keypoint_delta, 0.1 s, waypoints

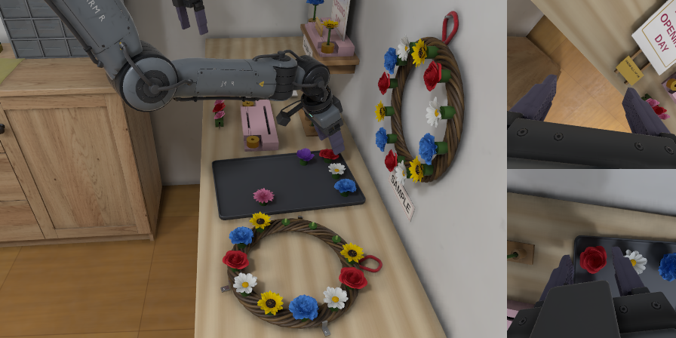R 195 579 837, 36 92 16, 40 0 -92, 57. L -189 468 1316, 15 99 -1, 64 -11 -76, 94. Base. Camera 644, 0 62 78, 100 0 0

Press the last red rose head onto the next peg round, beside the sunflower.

R497510500503500500501500499 L500500500 B500500500
